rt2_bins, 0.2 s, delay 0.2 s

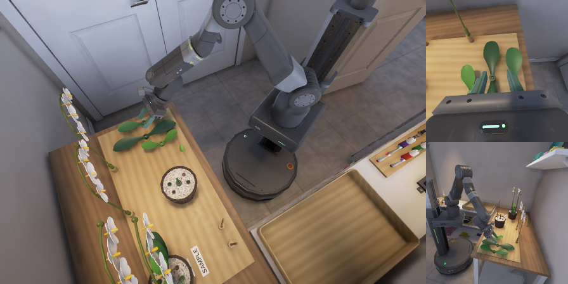R 499 -470 107, 66 -26 -71, -36 -93 0, 44. Base. Camera 708 57 874, -37 -26 -89, -62 79 2

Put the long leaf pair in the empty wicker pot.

0 128 128 124 128 128 128 152 128 128 128
